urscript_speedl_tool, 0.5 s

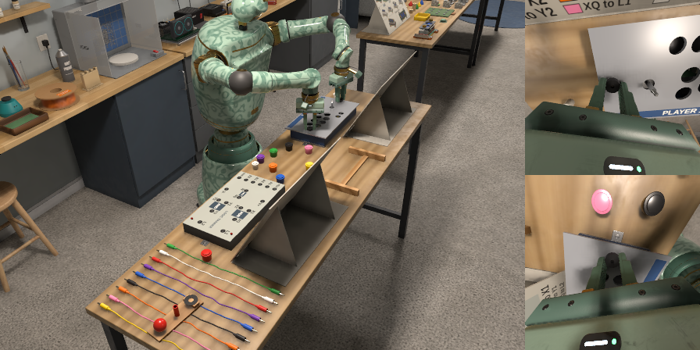R 148 961 1756, 0 100 0, -100 0 9, 23. L 307 961 2011, -1 100 0, -77 0 -63, 23. Base. Camera 1035, -3 56 83, 100 5 0

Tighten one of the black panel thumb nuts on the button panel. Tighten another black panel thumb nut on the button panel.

speedl(in_tool([-0.002, 0.000, 0.002, -0.01, 0.01, 2.20]), a=5) # right
rq_move(255) # right
speedl(in_tool([-0.001, 0.001, 0.000, -0.01, 0.00, 2.20]), a=5) # left
rq_move(255) # left
set_base([0.000, 0.000, 0.000])
